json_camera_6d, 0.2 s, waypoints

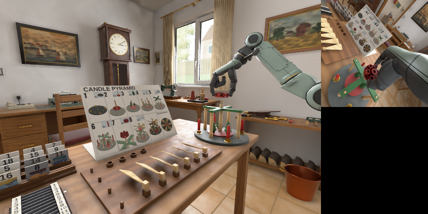R 305 -70 738, 0 99 16, -95 -5 31, 36, tips 20 19 149, 19 95 150, 8 54 76, -13 52 67. Camera 273, -1 -99 -16
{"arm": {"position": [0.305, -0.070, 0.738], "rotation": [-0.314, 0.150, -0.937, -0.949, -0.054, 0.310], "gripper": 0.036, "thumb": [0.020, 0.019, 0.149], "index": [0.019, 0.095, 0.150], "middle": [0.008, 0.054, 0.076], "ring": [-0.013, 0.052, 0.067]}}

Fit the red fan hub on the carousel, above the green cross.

{"arm": {"position": [0.307, -0.061, 0.741], "rotation": [-0.324, 0.152, -0.934, -0.946, -0.047, 0.320], "gripper": 0.021, "thumb": [0.021, 0.035, 0.147], "index": [0.021, 0.080, 0.148], "middle": [0.008, 0.054, 0.076], "ring": [-0.013, 0.051, 0.067]}}
